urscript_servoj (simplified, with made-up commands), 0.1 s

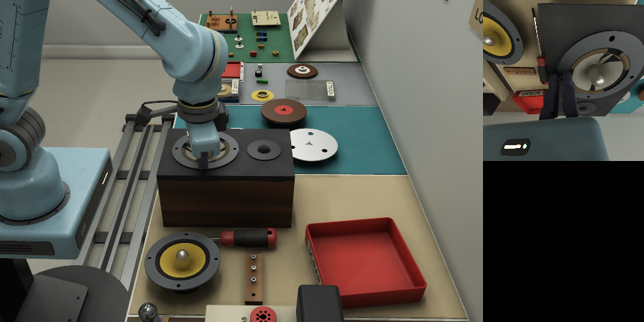R joints -2 16 -24 107 -12 68 -58, 473 -133 145, 0 -1 -100, -25 97 -1, 7. Torso joints 381. Base. Camera 570 -805 641, -3 80 -60, 100 4 -1
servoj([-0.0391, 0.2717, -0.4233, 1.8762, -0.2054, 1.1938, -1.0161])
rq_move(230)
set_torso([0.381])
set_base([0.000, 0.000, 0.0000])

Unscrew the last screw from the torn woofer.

servoj([0.0378, 0.2642, -0.3284, 1.8752, -0.2316, 1.1879, -1.4385])
rq_move(239)
set_base([0.000, 0.000, 0.0001])
